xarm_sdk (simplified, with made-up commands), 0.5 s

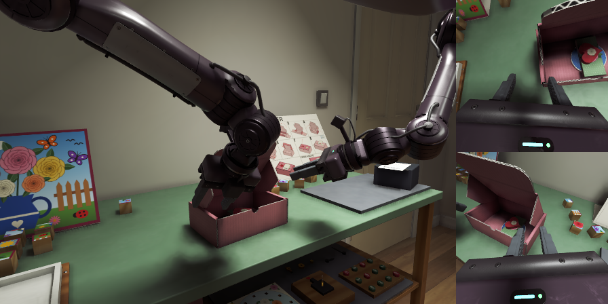R 408 -147 143, 82 42 -39, 51 -84 17, 28. L 409 104 117, 63 14 -76, -9 -96 -26, 59. Base. Camera -93 346 323, 85 -49 -17, -50 -86 -3
right.set_servo_cartesian([407.7, -147.2, 143.3, 156.2, -64.8, 53.2])
right.set_gripper_position(215)
left.set_servo_cartesian([409.5, 104.4, 117.0, -161.5, -36.5, -16.7])
left.set_gripper_position(456)
base.move(0.0, 0.0, 0.0)

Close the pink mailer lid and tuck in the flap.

right.set_servo_cartesian([424.6, -156.8, 199.0, 117.1, -57.5, 125.7])
right.set_gripper_position(231)
left.set_servo_cartesian([452.7, 123.2, 115.3, -168.6, -26.1, -52.6])
left.set_gripper_position(676)
base.move(0.2, 0.1, 0.0)
